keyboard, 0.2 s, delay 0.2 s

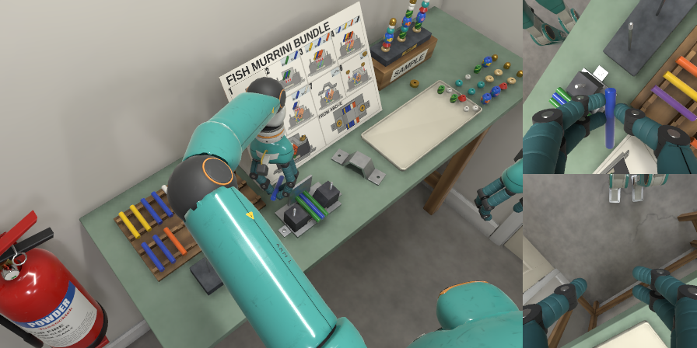R 470 768 449, 0 100 0, -99 0 -11, 50, tips 0 -34 146, 12 33 147, -12 33 147. L 30 833 535, 10 96 -25, -95 17 27, 7, tips 0 13 145, 12 -12 146, -12 -11 146. Base. Camera 933, 0 82 57, 100 0 0

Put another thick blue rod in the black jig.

L> d26 r1 s9 i3 q13 j1 x7
